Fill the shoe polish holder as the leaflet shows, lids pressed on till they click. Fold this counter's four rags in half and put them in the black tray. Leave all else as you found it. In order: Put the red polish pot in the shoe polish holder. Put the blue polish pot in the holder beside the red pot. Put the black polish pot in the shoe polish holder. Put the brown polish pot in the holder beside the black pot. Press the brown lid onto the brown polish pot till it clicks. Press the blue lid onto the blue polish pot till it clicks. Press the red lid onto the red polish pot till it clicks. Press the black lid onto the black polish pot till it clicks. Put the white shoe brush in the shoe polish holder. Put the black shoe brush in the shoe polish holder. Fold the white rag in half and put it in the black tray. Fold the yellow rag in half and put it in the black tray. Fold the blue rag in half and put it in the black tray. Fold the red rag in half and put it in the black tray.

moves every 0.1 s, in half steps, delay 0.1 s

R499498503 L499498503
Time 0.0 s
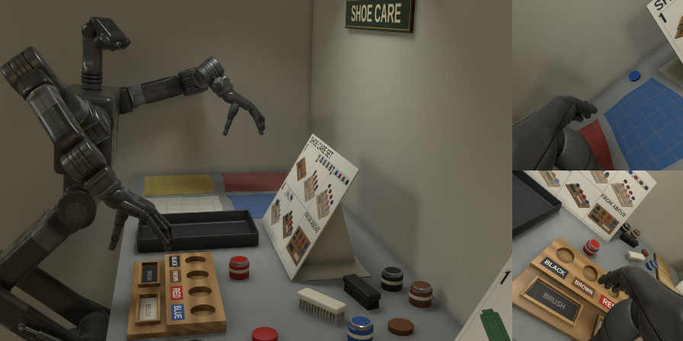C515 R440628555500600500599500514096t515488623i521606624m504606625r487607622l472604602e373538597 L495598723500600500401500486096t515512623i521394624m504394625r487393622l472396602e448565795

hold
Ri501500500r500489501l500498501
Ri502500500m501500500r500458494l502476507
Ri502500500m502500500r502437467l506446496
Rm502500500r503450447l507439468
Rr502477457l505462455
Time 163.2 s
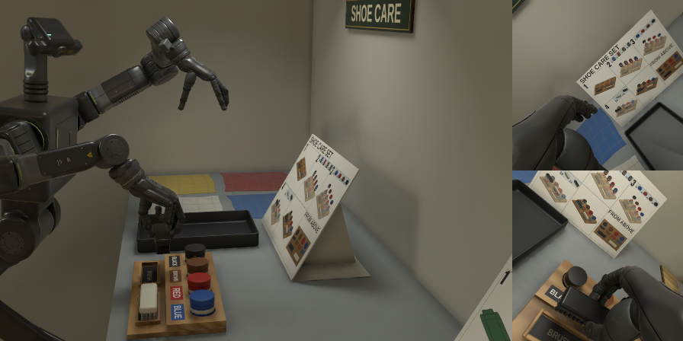C515 R449626569500600500599500517028t514525624i525567625m507568625r490543556l478542551e363583517 L466567658501600500400501500096t515512623i521394624m504394625r487393622l472396602e428547730

hold
hold
Rt505534487
hold
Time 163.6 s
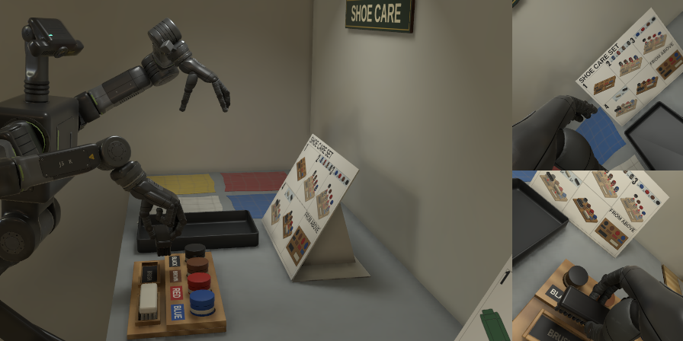C515 R451627568499600501599500517028t514525624i525567625m507568625r490543556l478542551e363583517 L468568657500600500400500500096t515512623i521394624m504394625r487393622l472396602e427547731

hold
hold
hold
hold
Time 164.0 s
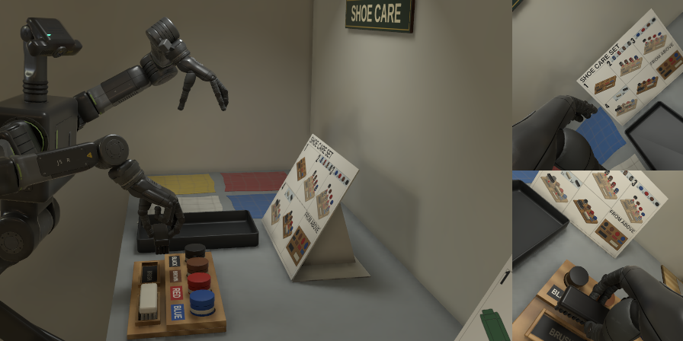C515 R450626569500600501599500517028t514525624i525567625m507568625r490543556l478542551e363583517 L467567658500600500400500500096t515512623i521394624m504394625r487393622l472396602e427547731

hold
R492500502
R487506500
R477514499
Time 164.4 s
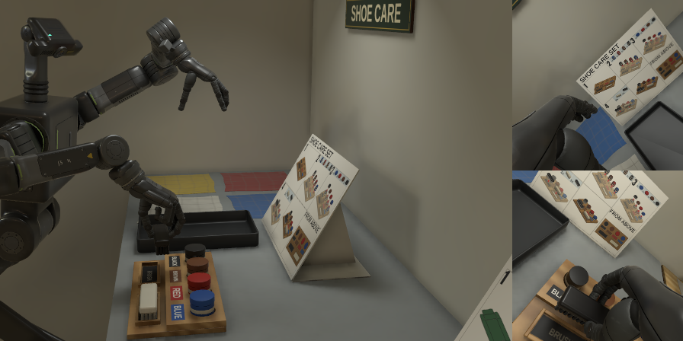C515 R450627569500600501599500517028t514525624i525567625m507568625r490543556l478542551e363583517 L467568658500600500400500500096t515512623i521394624m504394625r487393622l472396602e427547731

R470520498
R467528497t506534486
R474534498
R482538500
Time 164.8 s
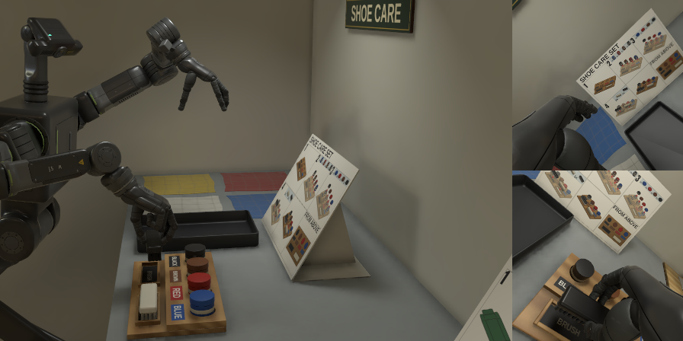C515 R445631568500600501599500517028t515525624i525567625m507568625r490543556l478542551e357585517 L467568658500600500400500500096t515512623i521394624m504394625r487393622l472396602e427547731

R492540502
R496532502
R498522501
hold
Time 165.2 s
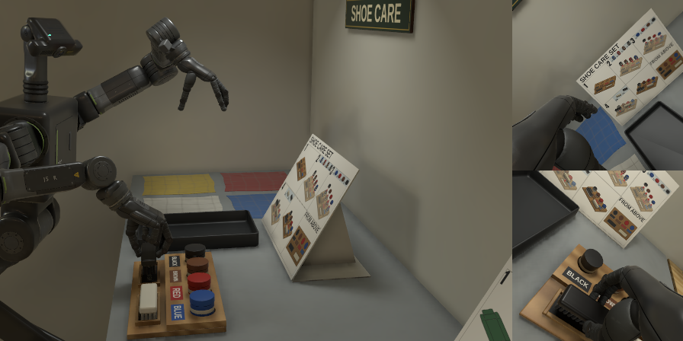C515 R442639568500600501599500517028t516525624i525567625m507567625r490543556l478542551e355586517 L467568658500600500400500500096t515512623i521394624m504394625r487393622l472396602e427547731

hold
hold
R499500503
R501502502
R501508502
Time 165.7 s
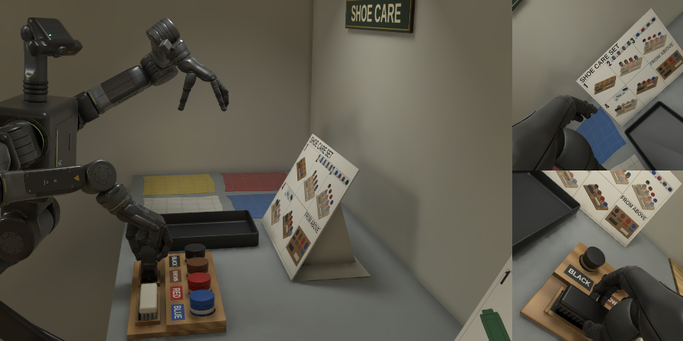C515 R442640568500600501599500517028t516525624i525567625m507567625r490543556l478542551e355586517 L467568658500600500400500500096t515512623i521394624m504394625r487393622l472396602e427547731

R500510500
R500514500
R500512500
R499510503
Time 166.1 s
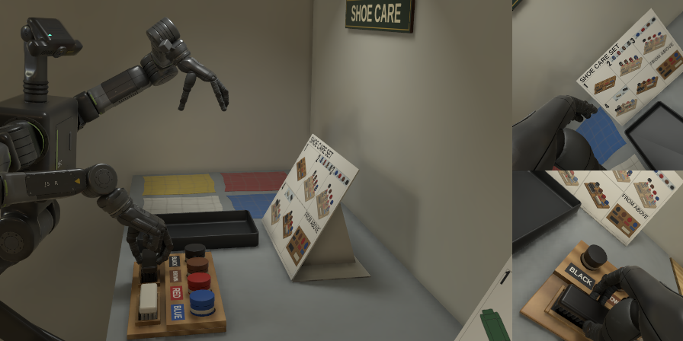C515 R443642568500600501599500517028t516525624i525567625m507567625r490543556l478542551e356586517 L467568658500600500400500500096t515512623i521394624m504394625r487393622l472396602e427547731

R499506503
hold
hold
Rt502527492i498487496m499487495
Rt501509498i499495499m499495499
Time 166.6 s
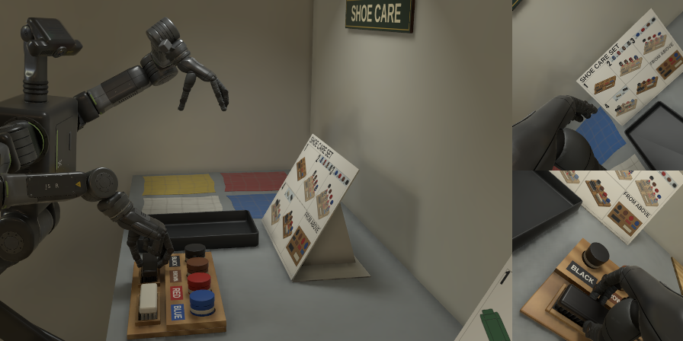C515 R443644568500600501598500517028t516524624i525567625m507567625r490543556l478542551e356586517 L467568658500600500400500500096t515512623i521394624m504394625r487393622l472396602e427547731

Rt500499500i500501500m500501500
Rt500499500i500501500
Rt500499500i500502500m500502500
Rt500499500i500502500m500502500
Rt500496500i500506500m500506500r500499501l500499501
Rt500491500i499510500m500510500r500498504l500500503
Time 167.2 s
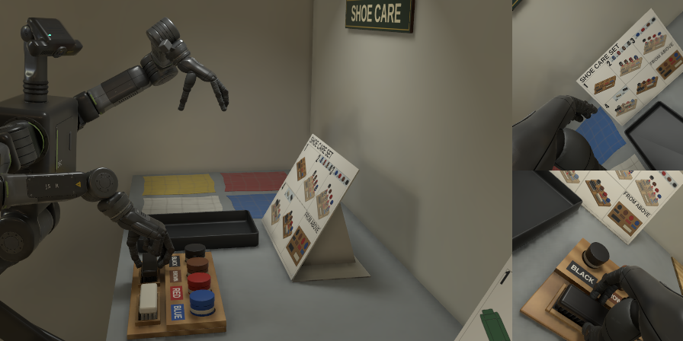C515 R443644568500600501599500517033t516521624i525570625m507570626r490543556l478542551e356586517 L467568658500600500400500500096t515512623i521394624m504394625r487393622l472396602e427547731

Rt499491500i499510500m500510500r500499503l500499503
Rr500499507l501498506
Rr500499505
Rr500499505l500500503
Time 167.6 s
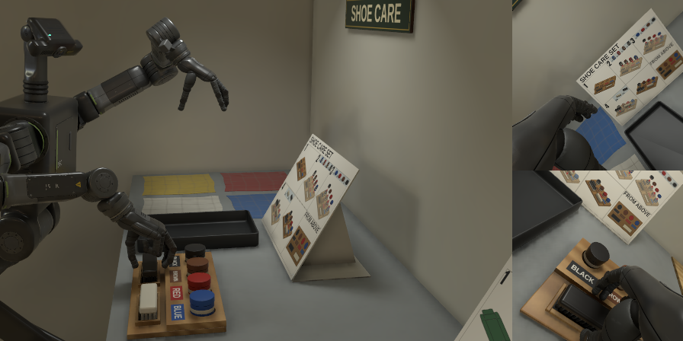C515 R443644568500600501599500517054t515512624i524581625m507581626r490541562l478539556e356586517 L467568658500600500400500500096t515512623i521394624m504394625r487393622l472396602e427547731

Rr500500502l501500502
Rr500500502
Rt500501500l501500501
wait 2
R498486501
R499472503
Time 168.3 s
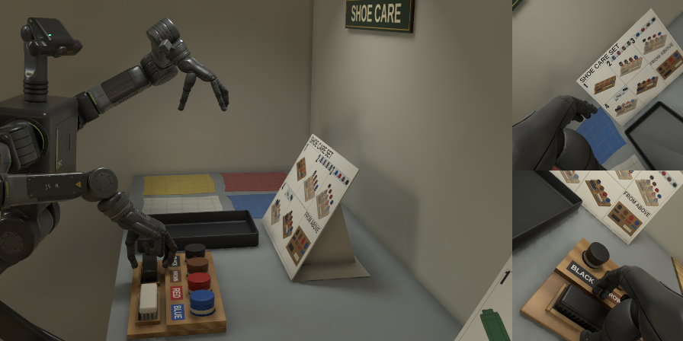C515 R443644568500600501599500517054t515512624i524581625m507581626r490540566l479539559e356586517 L467568658500600500400500500096t515512623i521394624m504394625r487393622l472396602e427547731

R500448504
R502432508497498499500
R504430525497492499500
R504438547500484500500
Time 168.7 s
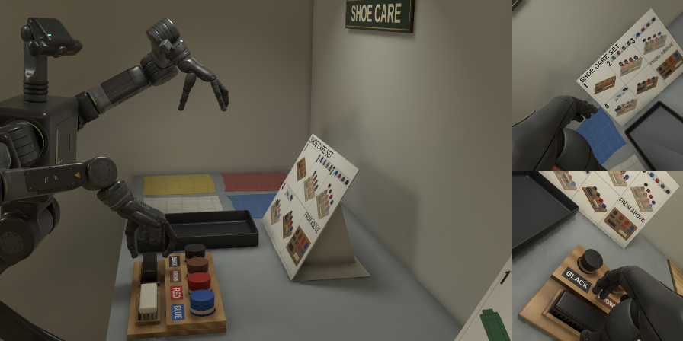C515 R443636568500600500598500517054t515512624i524581625m507581626r490540566l479539559e356586517 L467568658500600500400500500096t515512623i521394624m504394625r487393622l472396602e427547731

R504448563501480502500
R503456566500478500500
R502466555500482500500
R501478538500488500500
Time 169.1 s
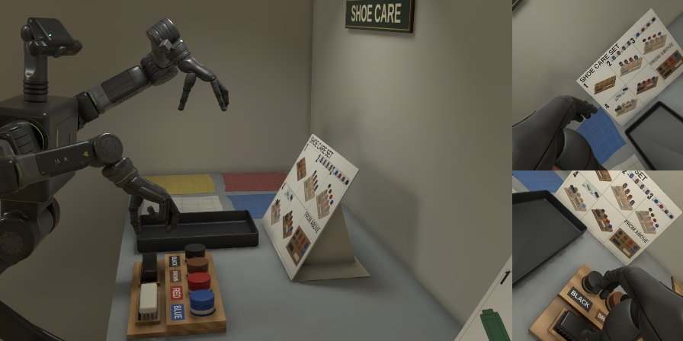C515 R444626578500600500596500529054t515512624i524581625m507581626r490540566l479539559e364583517 L467568658500600500400500500096t515512623i521394624m504394625r487393622l472396602e427547731

R499488521
hold
hold
hold
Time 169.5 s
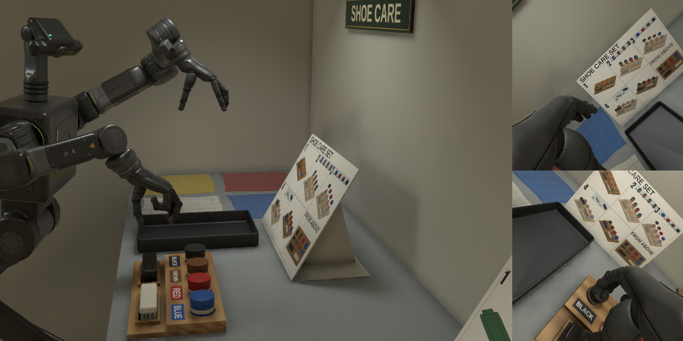C515 R444623583500600500594500534054t515512624i524581625m507581626r490540566l479539559e368581518 L467568658500600500400500500096t515512623i521394624m504394625r487393622l472396602e427547731

Rt500499500i500501500
Rt500494501i499507501m499504500r500499505l500499501
Rt500485501i498514501m499512501r499501525l501497515
Rt500480499i498521499m498520500r497527550l499509538
Rt500482498i498514499m498520500r498560548l495541546
Ri499509498m498513499r499558528l492567525
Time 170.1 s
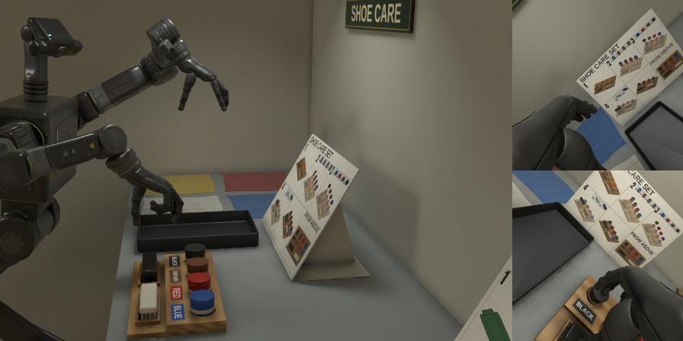C515 R444623583500600500594500534081t515499625i522596626m506593627r489542595l480536577e368581518 L467568658500600500400500500096t515512623i521394624m504394625r487393622l472396602e427547731

Rm499506499r500541505l492554504
Rl498526494
Rr500508499l500508497
R499498507500498500500t500505501i500495501m500495500r500494499l502481506 L498502505500502500500t500495501i500505501m500506500r500506500l500504502
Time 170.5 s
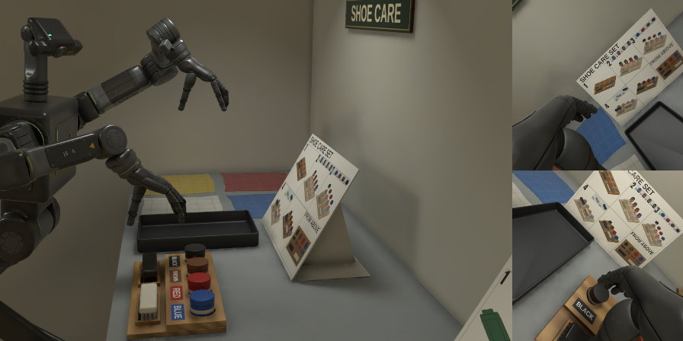C515 R444623583500600500594500534096t515488623i521605624m504606625r488604622l471601604e368581518 L467568658500600500400500500096t515512623i521394624m504394625r487393622l472396602e427547731

R499498516500492500500t500511501i500489501m500489500r500489499l501493504 L498506510500506500500t500489501i500511501m500511500r500511500l500508504
R500498534500486500500t500515501i500488501m500488500r500490499l501494503 L500518518500514500500t500489501i500512501m500512500r500512500l500508504
R500496556500478500500t500513500i500489500m500488500r500490500l500499500e539480509 L501530529500522500500t500487500i500512500m500512500r500512500e501514520
R500496574500470500500t500512500i500489500m500488500r500487500l500491501e554474513 L501540538500528500500t500488500i500511500m500512500r500512500l501506503e499542555
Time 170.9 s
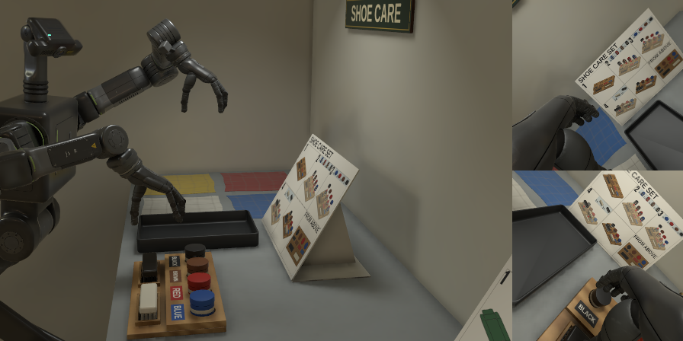C515 R444623586500600500592500538082t515498624i521594626m504597625r488595621l473592608e370580518 L467569659500600500400500504083t515502624i521405626m504404625r488403622l472403606e427548733

R499496581499466498500t500513500i500490500m500488500r500487500l500493501e561472518 L501544542497530499500t500488500i500511500m500512500r500512500l501510503e495548561
R500498583500466500500t500505500i500489500m500488500r500489500l500496500 L501546542497532499500t500489500i500511500m500512500r500511500l500511502
R500498583500466500500t500504500i500496500m500495500r500495500l500496500 L503546541500532500500t500491500i500503500m500502500r500505500l500509501
R500496583500466500500t500503500i500496500m500496500r500497500 L502546539500532500500t500501500i500501500m500501500l500501500
